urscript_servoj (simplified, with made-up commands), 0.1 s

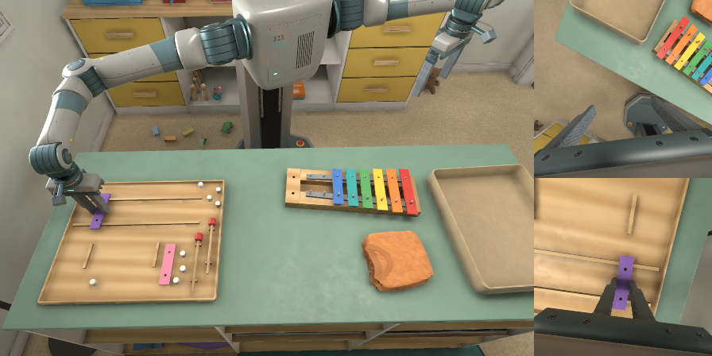R joints 117 108 -112 94 -98 94 10, 308 -760 806, 0 0 -100, -38 -92 0, 29. L joints 109 65 -81 126 -67 106 -100, 431 332 1027, 1 0 -100, 24 -97 0, 128. Torso joints 589. Base. Camera 960 -454 1658, -53 22 -82, 40 92 -1
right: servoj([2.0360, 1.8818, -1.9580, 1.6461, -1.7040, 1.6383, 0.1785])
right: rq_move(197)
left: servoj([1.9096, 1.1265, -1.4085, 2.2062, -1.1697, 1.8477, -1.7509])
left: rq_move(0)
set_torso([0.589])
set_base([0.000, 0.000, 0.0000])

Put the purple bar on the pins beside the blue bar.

right: servoj([2.0337, 1.8777, -1.8970, 1.6566, -1.6971, 1.6962, 0.1839])
right: rq_move(213)
set_base([0.000, 0.000, -0.0002])
